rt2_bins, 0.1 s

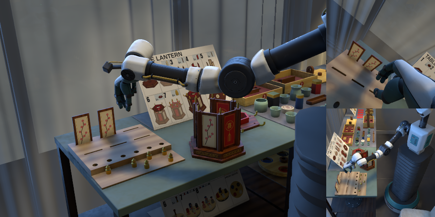R 687 -287 172, 1 0 -100, 76 -65 1, 20, tips 15 29 125, 24 64 125, 7 64 126, -10 40 66, -21 39 60. Base. Camera 172 802 611, 31 -88 -36, -95 -31 -5

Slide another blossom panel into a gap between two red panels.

0 129 127 127 128 129 128 201 128 128 128 128 128 128 128 128 128 128 128 128 128 128 128 141 121 128
